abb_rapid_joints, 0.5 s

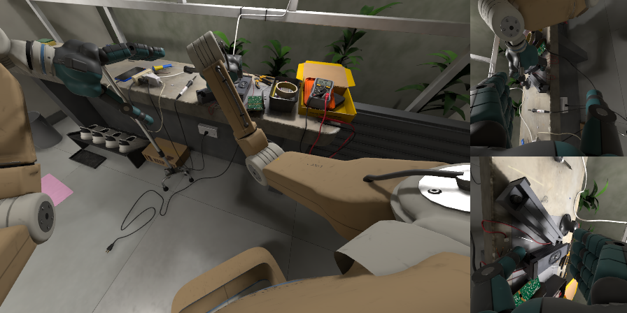R joints 58 8 97 -26 -104 34, 750 -270 77, 62 -45 -65, 53 -37 76, 98, tips 0 -63 180, 43 61 183, 14 61 183, -14 61 183, -43 61 183. L joints 67 23 83 79 -97 -15, 674 13 159, 10 -84 -54, -46 44 -77, 156, tips 0 96 181, 43 -93 184, 14 -93 184, -14 -93 184, -43 -93 184. Torso joints 222. Camera 160 -32 390, 57 -27 -78, -42 -91 0
T_ROB_R: MoveAbsJ [57.7,8.2,97.5,-25.7,-104.1,33.7], vmax, fine, tool0;
T_ROB_R: g_MoveTo 97.8;
T_ROB_R: Set_thumb [0.0,-63.1,180.5];
T_ROB_R: Set_index [42.7,60.5,183.1];
T_ROB_R: Set_middle [14.2,60.5,183.1];
T_ROB_R: Set_ring [-14.2,60.5,183.1];
T_ROB_R: Set_little [-42.7,60.5,183.1];
T_ROB_L: MoveAbsJ [66.8,23.3,83.0,79.0,-96.5,-15.5], vmax, fine, tool0;
T_ROB_L: g_MoveTo 156.4;
T_ROB_L: Set_thumb [0.0,95.6,180.8];
T_ROB_L: Set_index [42.7,-93.2,183.8];
T_ROB_L: Set_middle [14.2,-93.2,183.8];
T_ROB_L: Set_ring [-14.2,-93.2,183.8];
T_ROB_L: Set_little [-42.7,-93.2,183.8];
Set_torso [222.1];

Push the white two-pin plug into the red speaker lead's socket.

T_ROB_R: MoveAbsJ [57.6,8.4,97.5,-25.5,-103.9,33.7], vmax, fine, tool0;
T_ROB_R: g_MoveTo 98.2;
T_ROB_R: Set_thumb [0.0,-64.0,181.0];
T_ROB_R: Set_index [42.7,60.6,183.0];
T_ROB_R: Set_middle [14.2,60.6,183.0];
T_ROB_R: Set_ring [-14.2,60.6,183.0];
T_ROB_R: Set_little [-42.7,60.6,183.0];
T_ROB_L: Set_thumb [0.0,96.2,180.5];
T_ROB_L: Set_index [42.7,-93.7,183.8];
T_ROB_L: Set_middle [14.2,-93.7,183.8];
T_ROB_L: Set_ring [-14.2,-93.7,183.8];
T_ROB_L: Set_little [-42.7,-93.7,183.8];
